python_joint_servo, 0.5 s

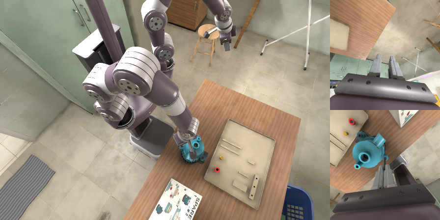R joints -12 9 33 113 1 25 -135, 359 -124 283, 0 1 -100, -56 -83 -1, 5. L joints 42 -11 25 120 -1 20 -20, 328 429 421, 32 30 -90, -38 91 16, 24. Torso joints 821. Base. Camera 395 -318 1004, -25 37 -89, 86 51 -3
right.servo_j([-0.205, 0.159, 0.569, 1.968, 0.018, 0.443, -2.361])
right.gripper.move(0.005)
left.servo_j([0.728, -0.185, 0.429, 2.098, -0.016, 0.345, -0.349])
left.gripper.move(0.024)
torso.move(0.821)
base.move(0.000, 0.000, 0.000)

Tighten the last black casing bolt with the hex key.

right.servo_j([-0.204, 0.184, 0.592, 1.962, 0.017, 0.398, -2.343])
right.gripper.move(0.000)
base.move(0.000, 0.000, 0.001)
